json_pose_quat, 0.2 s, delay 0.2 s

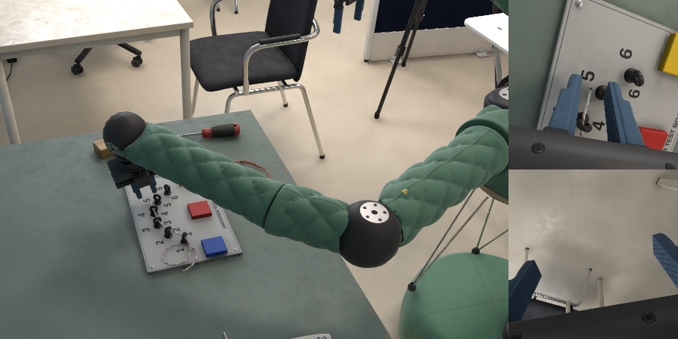R 641 12 991, 0 0 -100, 0 100 0, 110. L 676 818 848, 14 -31 -94, -50 -84 20, 24. Camera -138 1547 1724, 46 -65 -60, -80 -60 4
{"right": {"position": [0.641, 0.012, 0.991], "rotation": [0.001, 0.000, -1.000, 0.001], "gripper": 0.110}, "left": {"position": [0.676, 0.818, 0.848], "rotation": [0.133, 0.953, -0.249, 0.110], "gripper": 0.024}}

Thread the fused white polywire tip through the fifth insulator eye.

{"left": {"position": [0.673, 0.821, 0.847], "rotation": [0.113, 0.955, -0.258, 0.088], "gripper": 0.015}}
